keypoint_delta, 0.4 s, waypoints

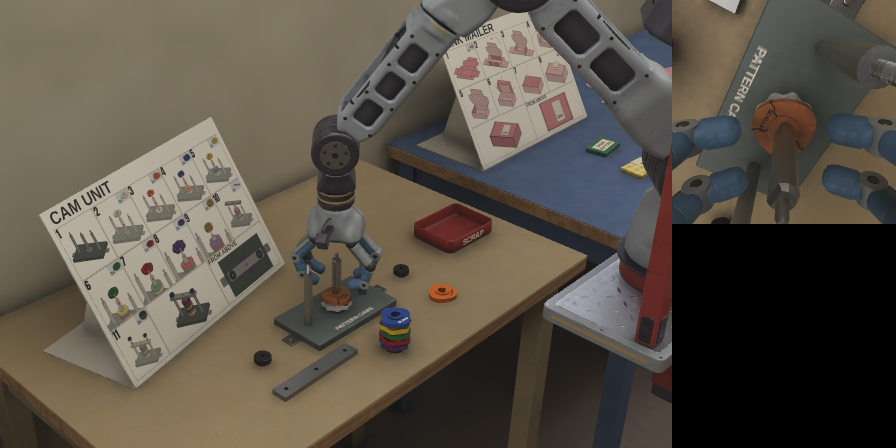R 6 899 1398, 1 100 0, -97 1 25, 48, tips 18 -32 131, 18 32 130, -18 32 131, -18 -32 130. Base. Camera 1746, 0 49 87, 100 -1 0

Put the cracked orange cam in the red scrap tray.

R501535499495500502504499499t500503500i500496501m500497500r500503500
